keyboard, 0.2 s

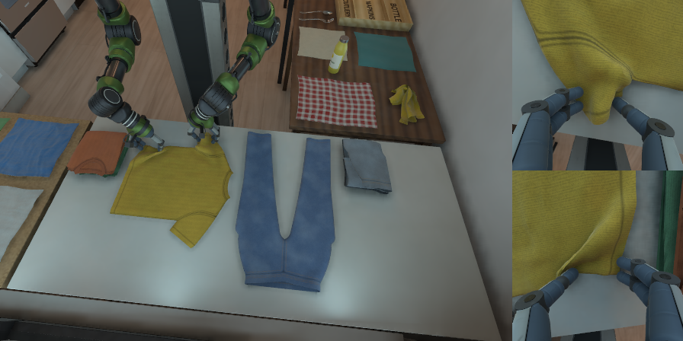R -383 819 550, -2 100 0, -98 -2 19, 54, tips 0 -36 146, 12 35 147, -12 35 146. L -173 820 594, 0 100 0, -100 0 -4, 40, tips 0 29 146, 12 -28 147, -12 -28 147. Base. Camera 838, 3 88 48, 100 -3 0

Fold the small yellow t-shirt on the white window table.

R> d1 f1 x13 thumb 0 8 -2 index 0 -6 -1 middle 0 -7 0 L> x1
